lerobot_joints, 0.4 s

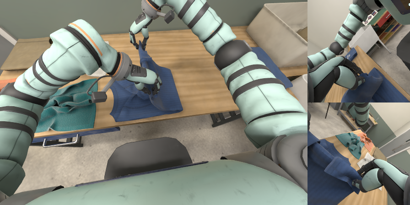R joints 83 32 -38 77 123 -110 2, 552 -27 997, 0 -10 -100, 0 100 -10, 3, tips 14 34 103, 18 50 105, 2 49 105. L joints 70 36 -39 131 106 -90 35, 333 -35 995, 0 -15 -99, 0 99 -15, 2, tips 14 -35 103, 18 -50 105, 2 -50 104. Torso joints 194. Base. Head -9 54. Camera 159 -12 1290, 41 -9 -91, -15 -99 3
{"right_j1.pos": 83.2, "right_j2.pos": 32.1, "right_j3.pos": -38.0, "right_j4.pos": 77.3, "right_j5.pos": 123.2, "right_j6.pos": -109.6, "right_j7.pos": 2.2, "right_grip.pos": 4, "right_thumb_x.pos": 13.7, "right_thumb_y.pos": 34.1, "right_thumb_z.pos": 103.1, "right_index_x.pos": 17.9, "right_index_y.pos": 50.0, "right_index_z.pos": 105.3, "right_middle_x.pos": 1.7, "right_middle_y.pos": 49.3, "right_middle_z.pos": 104.5, "left_j1.pos": 70.1, "left_j2.pos": 36.1, "left_j3.pos": -39.4, "left_j4.pos": 130.6, "left_j5.pos": 106.2, "left_j6.pos": -90.0, "left_j7.pos": 34.6, "left_grip.pos": 3, "left_thumb_x.pos": 13.7, "left_thumb_y.pos": -35.3, "left_thumb_z.pos": 102.5, "left_index_x.pos": 18.0, "left_index_y.pos": -50.5, "left_index_z.pos": 105.1, "left_middle_x.pos": 2.2, "left_middle_y.pos": -50.1, "left_middle_z.pos": 104.2, "t1.pos": 194.1, "forward.pos": 0.0, "left.pos": 0.0, "turn_left.pos": 0.0, "pan.pos": -8.6, "tilt.pos": 54.5}

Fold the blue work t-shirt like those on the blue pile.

{"right_j1.pos": 83.6, "right_j2.pos": 26.8, "right_j3.pos": -41.0, "right_j4.pos": 74.8, "right_j5.pos": 117.5, "right_j6.pos": -107.0, "right_j7.pos": 2.3, "right_grip.pos": 0, "right_thumb_x.pos": 18.7, "right_thumb_y.pos": 68.3, "right_thumb_z.pos": 81.0, "right_index_x.pos": 15.9, "right_index_y.pos": 24.1, "right_index_z.pos": 91.9, "right_middle_x.pos": 3.7, "right_middle_y.pos": 37.8, "right_middle_z.pos": 98.5, "left_j1.pos": 57.8, "left_j2.pos": 41.5, "left_j3.pos": -34.2, "left_j4.pos": 135.7, "left_j5.pos": 105.0, "left_j6.pos": -85.9, "left_j7.pos": 25.1, "left_grip.pos": 0, "left_thumb_x.pos": 18.7, "left_thumb_y.pos": -67.3, "left_thumb_z.pos": 81.5, "left_index_x.pos": 15.9, "left_index_y.pos": -25.4, "left_index_z.pos": 92.5, "left_middle_x.pos": 3.6, "left_middle_y.pos": -38.6, "left_middle_z.pos": 98.4, "t1.pos": 194.0, "forward.pos": 0.0, "left.pos": -0.1, "turn_left.pos": 0.0, "pan.pos": -8.6, "tilt.pos": 54.4}
